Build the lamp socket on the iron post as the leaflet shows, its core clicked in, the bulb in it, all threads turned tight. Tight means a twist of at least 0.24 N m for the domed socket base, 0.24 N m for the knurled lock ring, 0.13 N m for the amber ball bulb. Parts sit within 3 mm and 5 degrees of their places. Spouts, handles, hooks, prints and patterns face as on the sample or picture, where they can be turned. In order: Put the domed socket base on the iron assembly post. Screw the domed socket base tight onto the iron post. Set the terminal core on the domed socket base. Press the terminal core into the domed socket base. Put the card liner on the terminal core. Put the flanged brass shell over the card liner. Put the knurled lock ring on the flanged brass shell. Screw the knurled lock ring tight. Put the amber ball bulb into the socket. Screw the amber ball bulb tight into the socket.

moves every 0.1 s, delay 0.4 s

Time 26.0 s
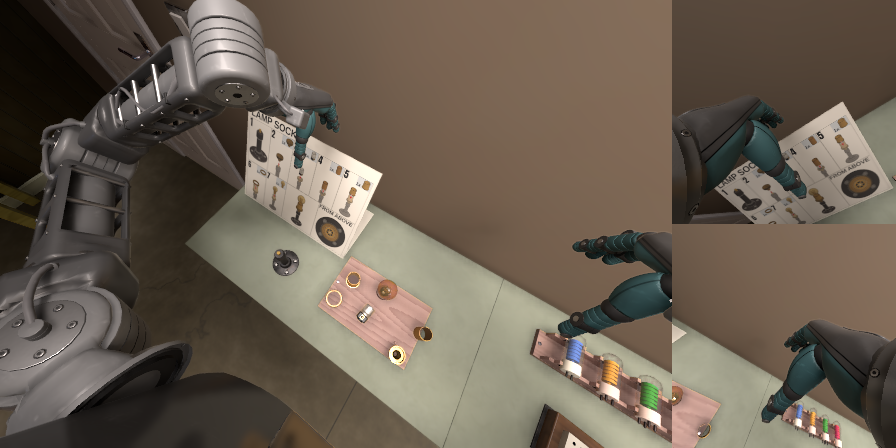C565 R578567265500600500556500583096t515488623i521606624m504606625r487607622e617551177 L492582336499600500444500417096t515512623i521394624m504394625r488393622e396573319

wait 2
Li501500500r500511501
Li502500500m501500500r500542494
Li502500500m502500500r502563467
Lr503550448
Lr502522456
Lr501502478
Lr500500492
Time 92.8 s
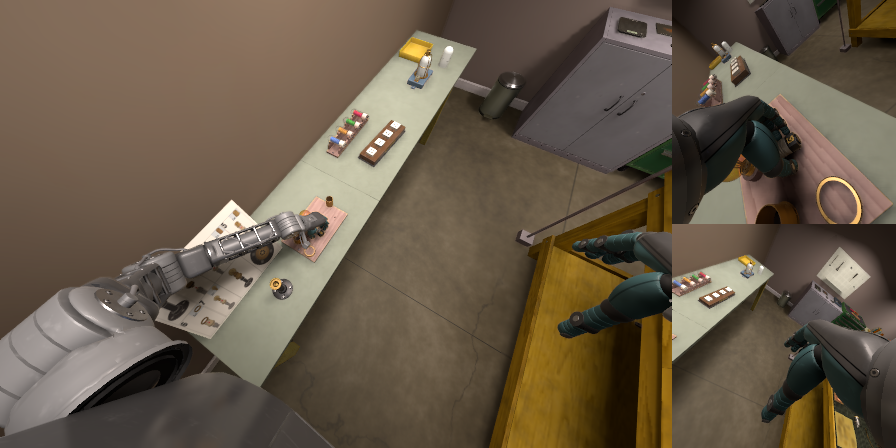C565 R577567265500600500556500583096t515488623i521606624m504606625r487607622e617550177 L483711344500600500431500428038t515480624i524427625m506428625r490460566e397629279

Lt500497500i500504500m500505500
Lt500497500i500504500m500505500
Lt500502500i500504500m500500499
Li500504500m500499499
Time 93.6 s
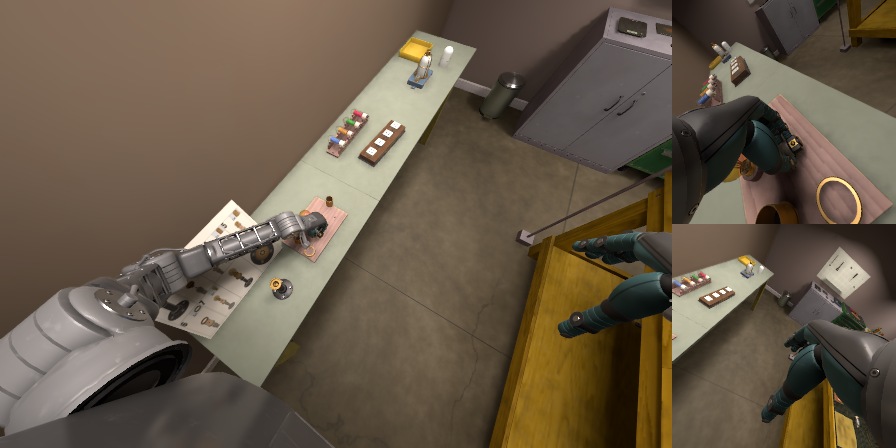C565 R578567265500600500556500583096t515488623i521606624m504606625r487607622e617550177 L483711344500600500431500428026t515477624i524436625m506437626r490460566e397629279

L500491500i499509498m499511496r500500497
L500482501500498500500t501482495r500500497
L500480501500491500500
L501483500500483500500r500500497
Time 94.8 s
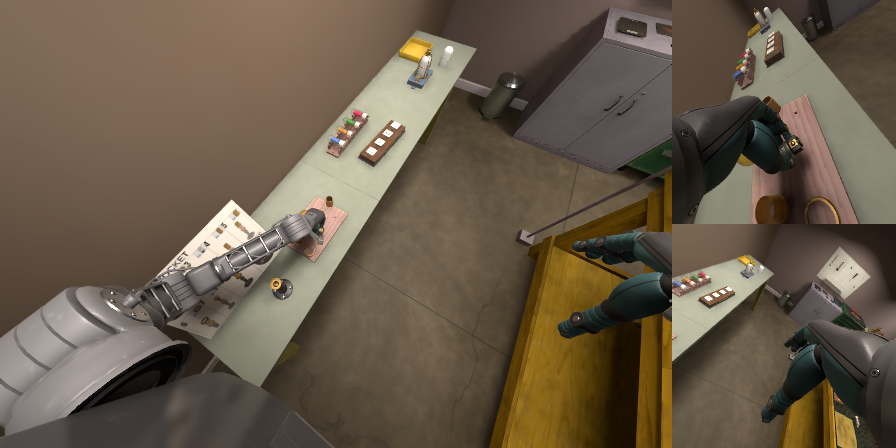C565 R578567265500600500556500583096t515488623i521606624m504606625r487607622e617550177 L484702344500600500468500405022t516475624i523437625m506438625r490459557e404638267

L504503500500470501500e524502512
L503503500500470501500e518498522
L502505500500471501500e519496522
L503508500500473501500e520496521
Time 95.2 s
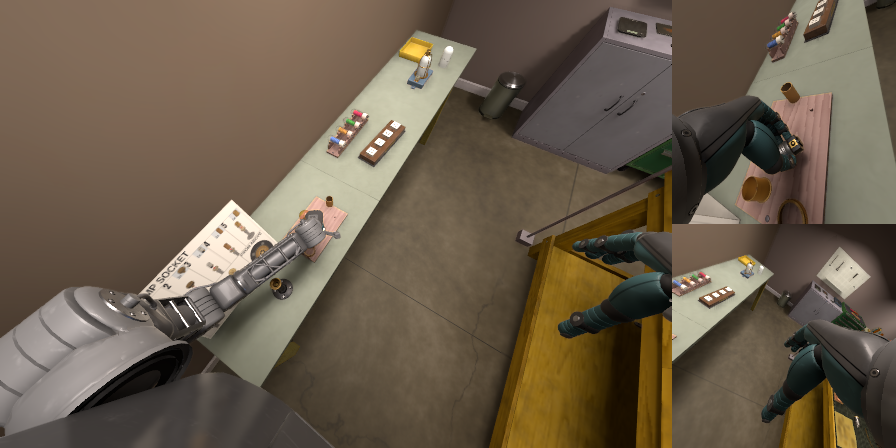C565 R577567265500600500556500583096t515488623i521606624m504606625r487607622e617550177 L485702344501600499512499401022t516475624i523437625m506438625r490458556e420644259

L503512500500481500500e514496519
L501514500500489500500e507496515
L499510500e502497508
Le501499503
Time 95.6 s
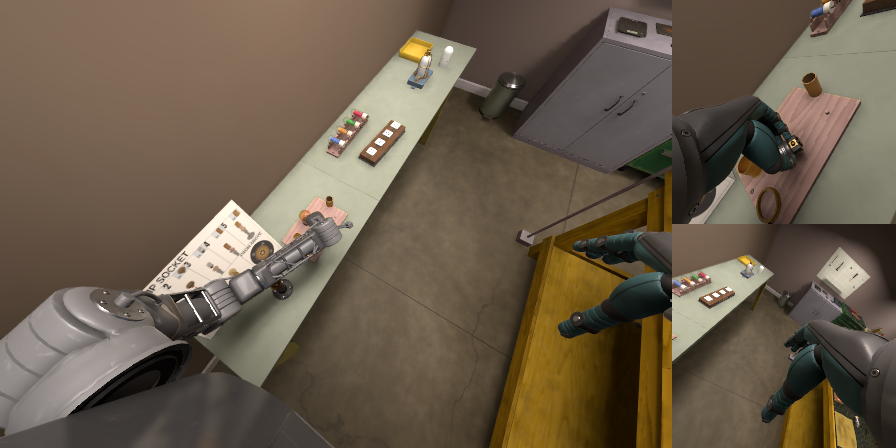C565 R577567265500600500556500583096t515488623i521606624m504606625r487607622e617550177 L486704344500600500553500415022t516475624i523437625m506438625r490457556e429644265

hold
L500500500t500482495i499507497
hold
hold
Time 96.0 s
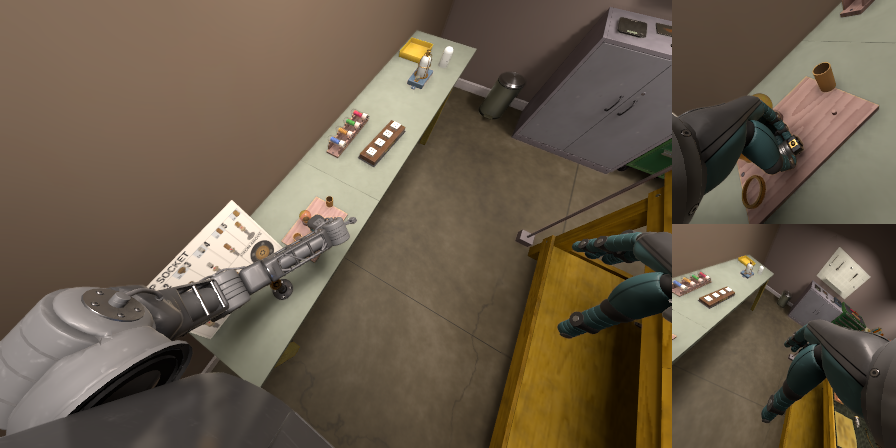C565 R577567265500600500556500583096t515488623i521606624m504606625r487607622e617551177 L487709344500600500568500427022t516475624i523437625m506438625r490457556e432642271

hold
hold
L500502500
L500504500
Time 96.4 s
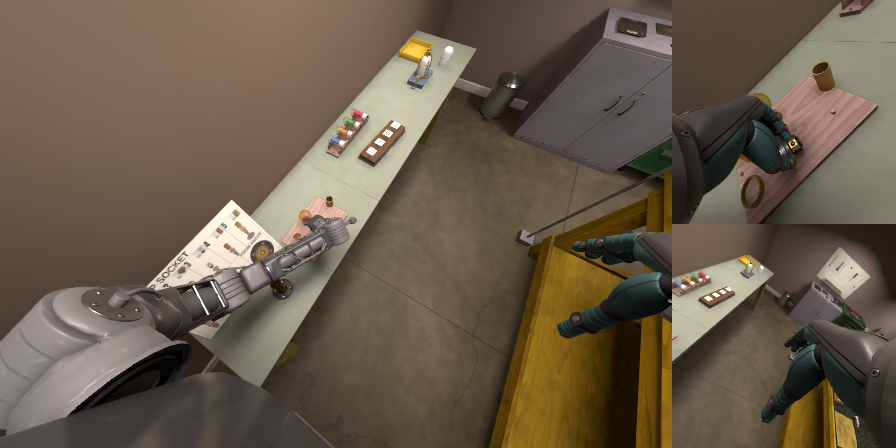C565 R577567265500600500556500583096t515488623i521606624m504606625r487607622e617551177 L487709344500600500568500427022t515475624i523437625m506438625r490457556e432642271

L500504500
L500503500
hold
hold
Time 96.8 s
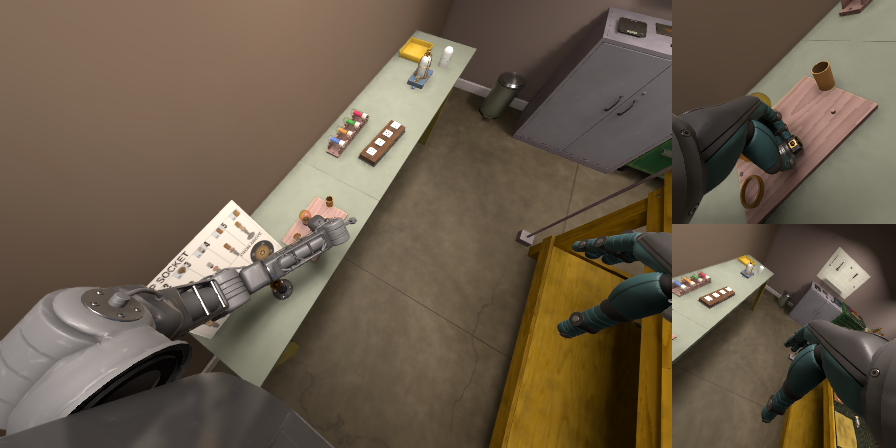C565 R578567265500600500556500583096t515488623i521606624m504606625r487607622e617551177 L487710344500600500568500427022t515475624i523437625m506438625r490457556e432642271

L500501500500502500500t500486497i500505499m500508497
L500501500500504500500t500495499i500502500m500503499
L500501499500504500500t500501500i500499500m500499500
L499502499500504500500t500503500i500497500m500497500
L499502500500505500500t500505500i500495500m500495500
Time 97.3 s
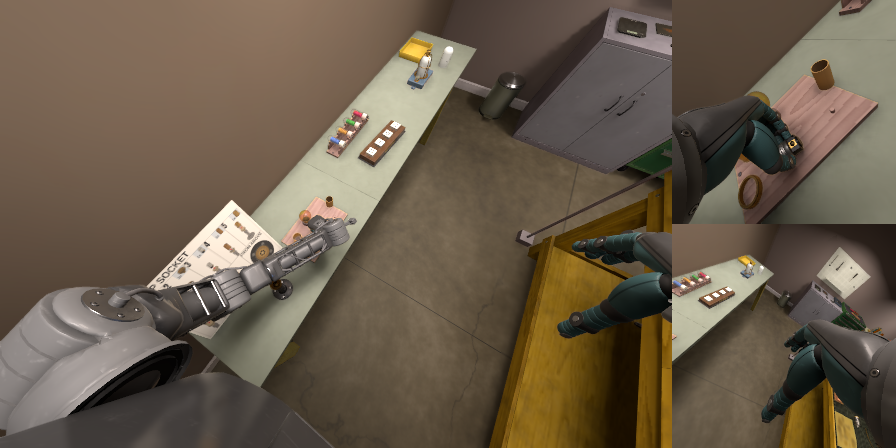C565 R578567265500600500556500583096t515488623i521606624m504606625r487607622e617551177 L487711344500600500568500427022t515475624i523437625m506438625r490457556e433642271

L499500500501505500500t500510500i500489501m500485500r500502504
L498495499505502496500t500506500i500491500m500488500r500501505
L496491496509499491500t500502500i500494500r500501505
L492486494516497486500m500499500r500501506
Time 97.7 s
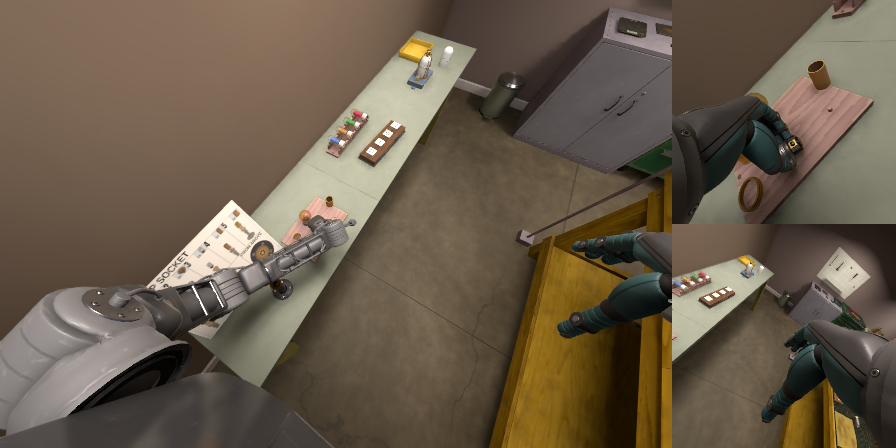C565 R578567265500600500556500583096t515488623i521606624m504606625r487607622e617551177 L487711344500600500563500423027t515478624i524435625m506436626r490457556e430642271

L490482492521496482500i500499500r500501505
L489482491524496480500t500499500r500501504e459497472
L490485492524497481500i500499500e465495476
L494495494517498486500
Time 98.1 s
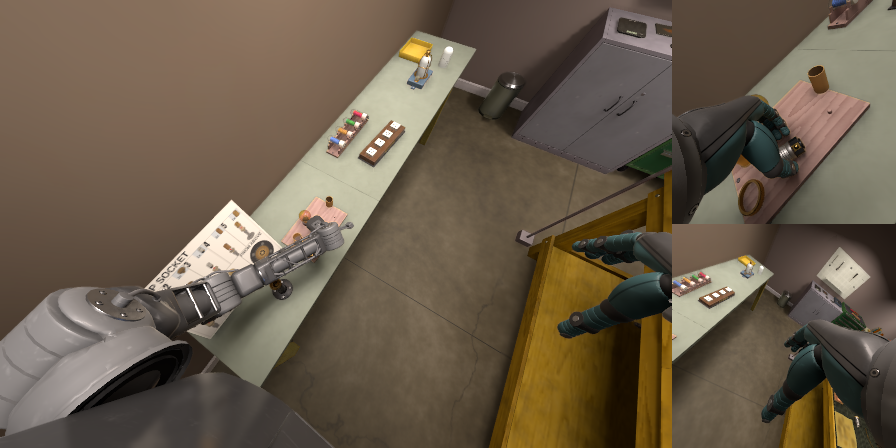C565 R578567265500600500556500583096t515488623i521606624m504606625r487607622e617551177 L486709344506600507561501421045t515484624i524425625m506423626r490458560e426643269

L497504496509499492500
L499506499504499497500
hold
hold
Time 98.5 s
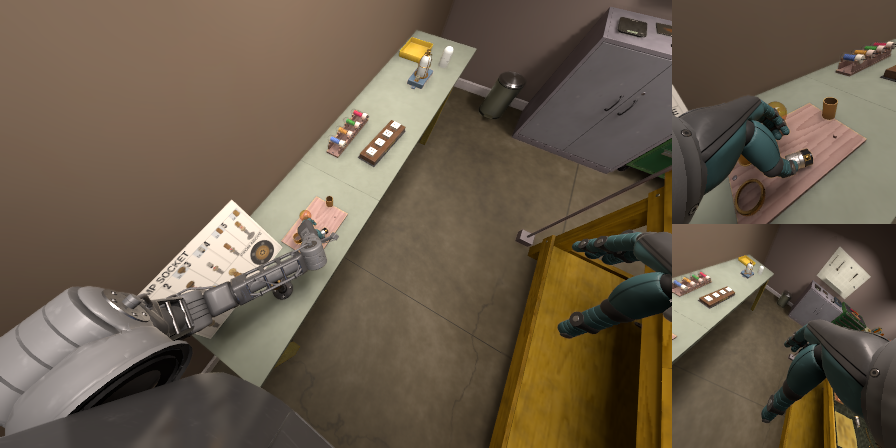C565 R577567265500600500556500583096t515488623i521606624m504606625r487607622e617551177 L483701341531587538566509426044t515483624i524424625m506424626r490460566e410642257

hold
hold
hold
hold
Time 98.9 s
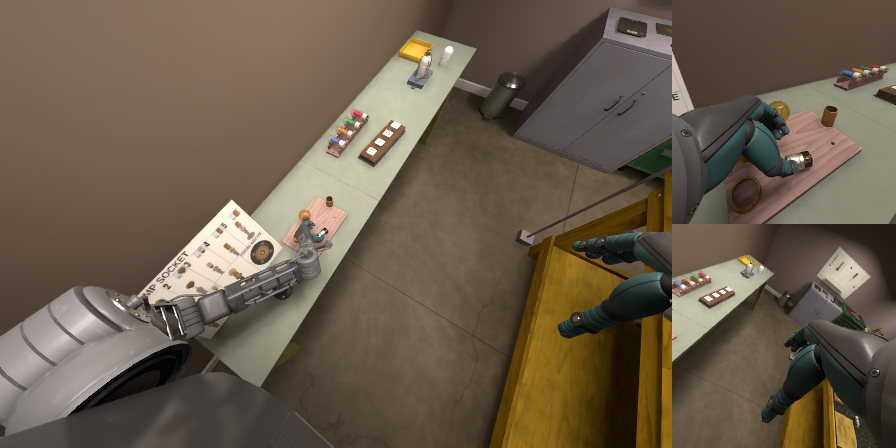C565 R578567265500600500556500583096t515488623i521606624m504606625r487607622e617550177 L483702341536581545568510427044t515483624i524424625m506424626r490460566e408641255

hold
hold
hold
hold
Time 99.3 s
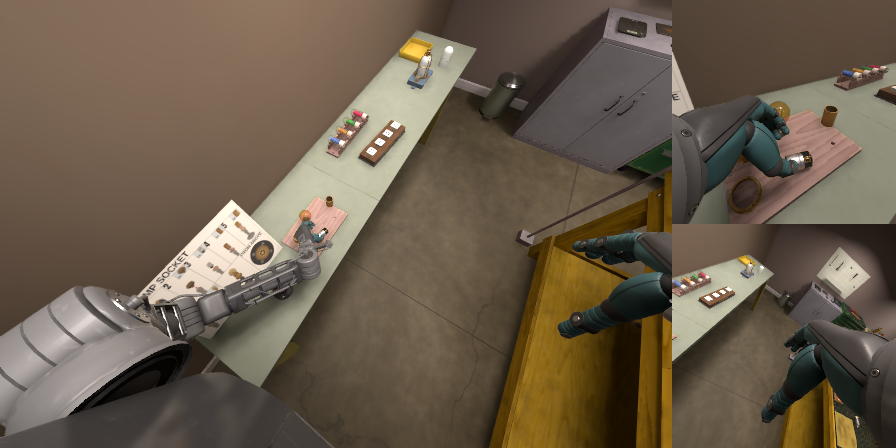C565 R578567265500600500556500583096t515488623i521606624m504606625r487607622e617550177 L483702341536582545568510427044t515483624i524424625m506424626r490460566e408641255

hold
L505504498500502500500
L509509497
L509513498500502500500
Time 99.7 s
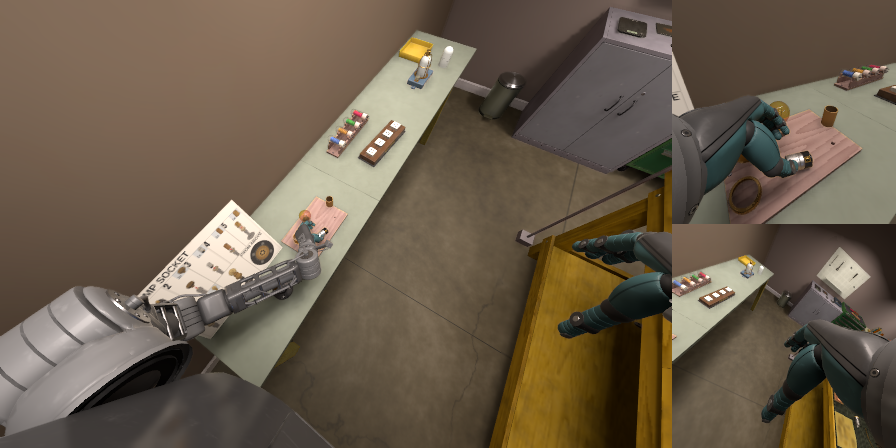C565 R577567265500600500556500583096t515488623i521606624m504606625r487607622e617551177 L483702341536582545568510427044t515483624i524424625m506424626r490460566e408641255

L507515499
L504514501500501500500
L503510502
L501505502
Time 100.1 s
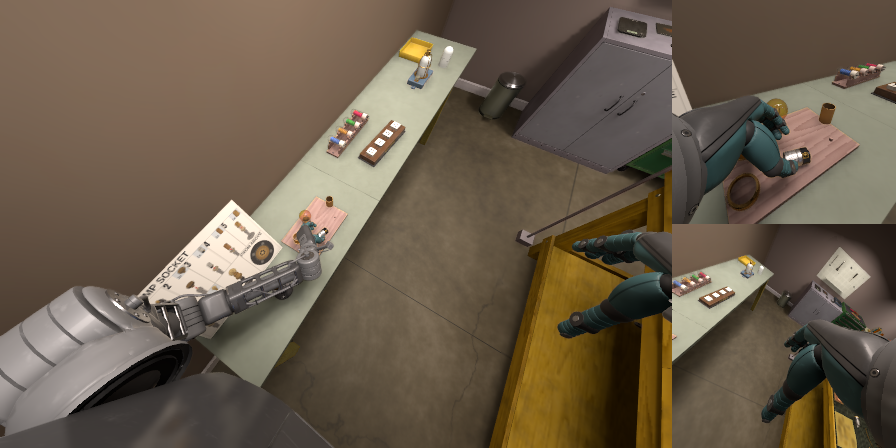C565 R578567265500600500556500583096t515488623i521606624m504606625r487607622e617550177 L485705340537581545567510426044t515483624i524424625m506424626r490460566e411642255

hold
hold
hold
L500500500
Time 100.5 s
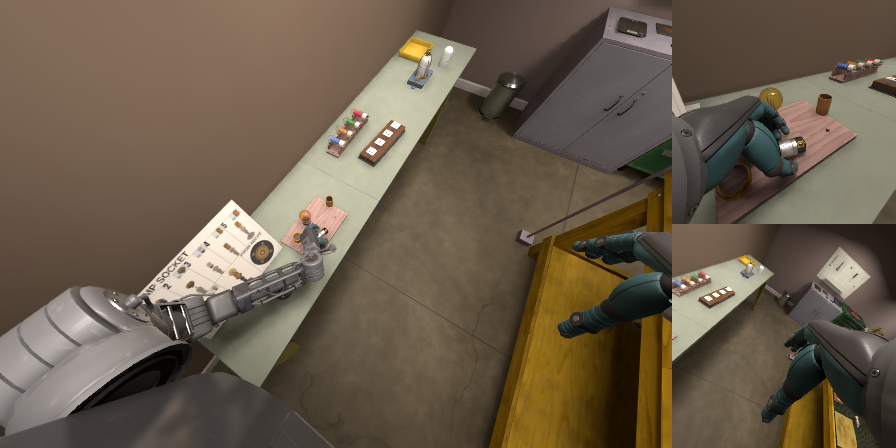C565 R578567265500600500556500583096t515488623i521606624m504606625r487607622e617550177 L487710340538581544566510425044t515483624i524424625m506424626r490460566e413643255

hold
Lt500495500i500505500m500506500
hold
Lt500495500m500506500
Lt500496500i500504500m500506500
Lt500496500i500504500m500506500
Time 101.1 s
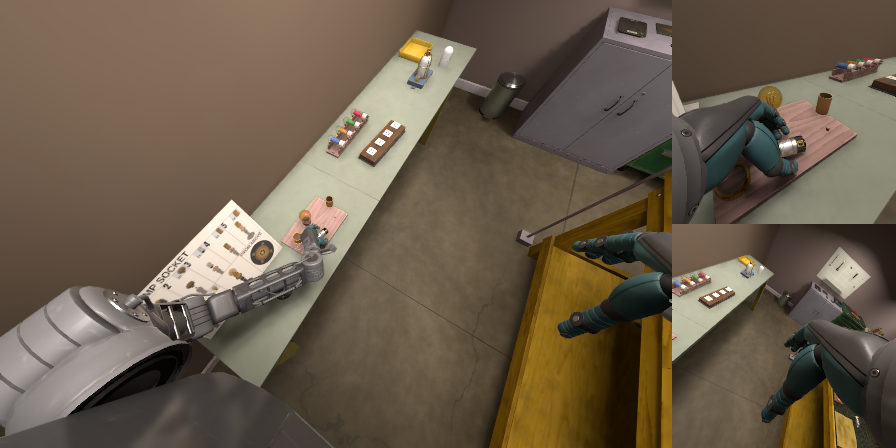C565 R577567265500600500556500583096t515488623i521606624m504606625r487607622e617551177 L487710340538581544566510425044t515483624i524424625m506424626r490460566e413643255

Lt500496500i500504500m500506500
Lt500496500i500504500m500506500
Lt499500500i500504500m500501499
Li500504500
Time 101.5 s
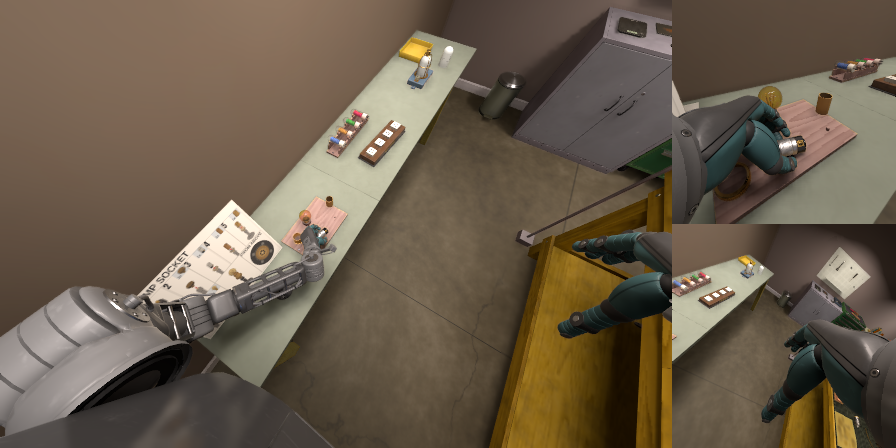C565 R578567265500600500556500583096t515488623i521606624m504606625r487607622e617551177 L487710341538581544566510425032t515477624i524429625m506431626r490460566e413643255

Li500504500m500500499
Lt500498500i500499500
Lt501490498i500502499m500504499r500500499
Lt502484496i499505498m500507497r500500497
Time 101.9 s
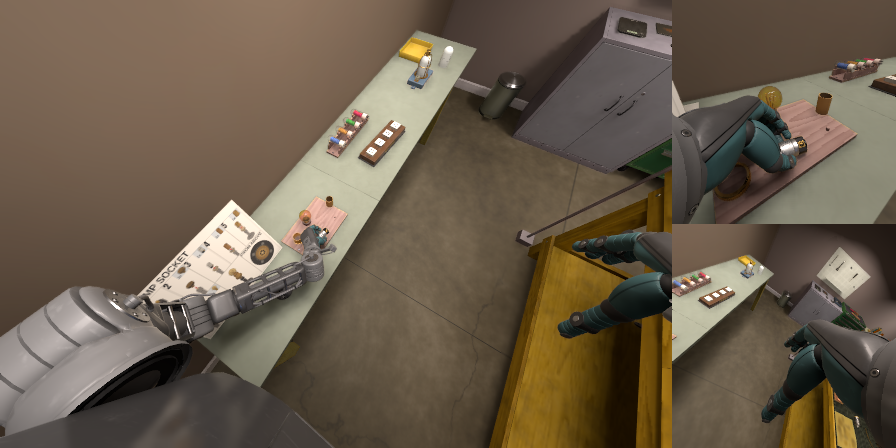C565 R578567265500600500556500583096t515488623i521606624m504606625r487607622e617551177 L487710340538581544566510425025t515475625i524435625m506436626r490460566e413643255

Lt502483495i499508498m500508497
L500499500t501484496i499508498m500509497r500500497
L500492500t501484496r500500497
L500483500500501501500i498509498
